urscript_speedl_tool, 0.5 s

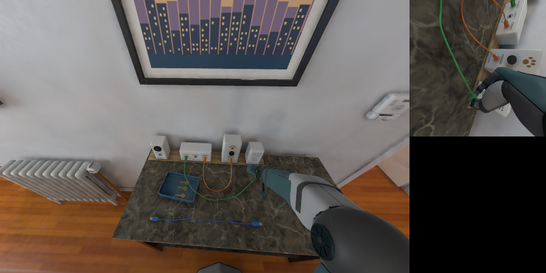R 302 681 393, 63 73 26, -65 32 69, 2, tips 15 36 125, 16 60 125, 6 45 63. Base. Head 75 45. Camera 769, 0 71 71, 100 0 0

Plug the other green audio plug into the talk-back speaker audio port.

speedl(in_tool([0.010, 0.016, 0.002, 0.02, -0.21, -0.57]), a=5)
rq_move(255)
set_thumb([0.000, 0.000, 0.000])
set_index([0.000, 0.000, 0.000])
set_middle([0.000, 0.000, 0.000])
set_base([0.000, 0.000, 0.000])
set_head([0.00, 0.00])
